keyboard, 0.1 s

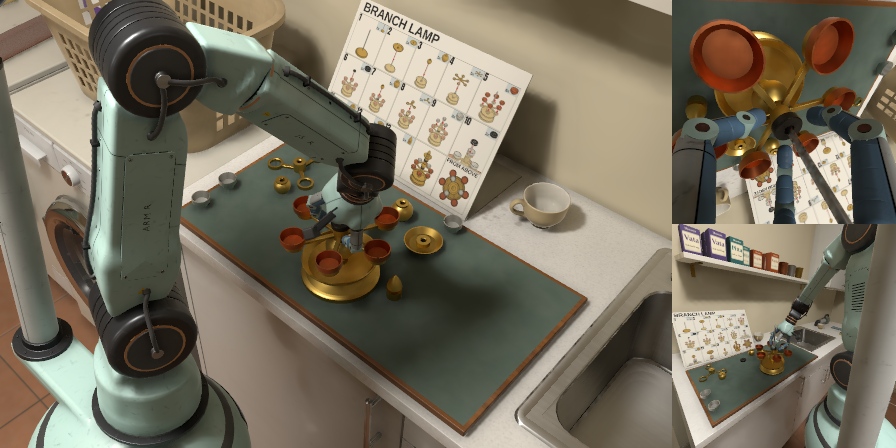R 11 868 912, -13 89 43, -24 -45 86, 48, tips 0 -31 146, 28 17 147, -27 17 146. Base. Camera 1014, 0 69 72, 100 0 0

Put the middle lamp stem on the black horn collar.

> r1 x1
